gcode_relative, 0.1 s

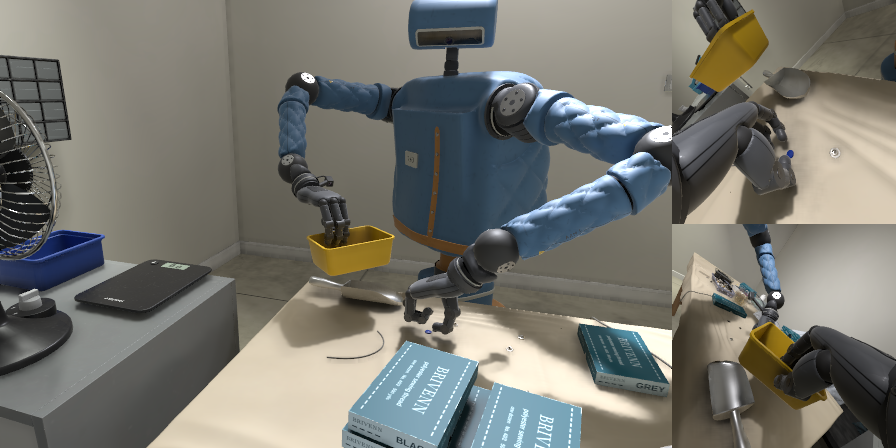R 473 140 140, -4 43 -90, -8 90 43, 0, tips 17 38 123, 24 54 124, 6 53 123, -13 51 120. L 390 352 10, 3 -6 -100, -50 86 -7, 11, tips 17 -27 107, 26 -65 109, 6 -44 75, -13 -40 67. Camera 896 964 443, -43 -86 -28, -89 45 1

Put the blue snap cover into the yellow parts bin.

T2 G91 G1 X0.1 Y0.5 Z-3.9 A0.0 B0.0 C0.0 S10.8
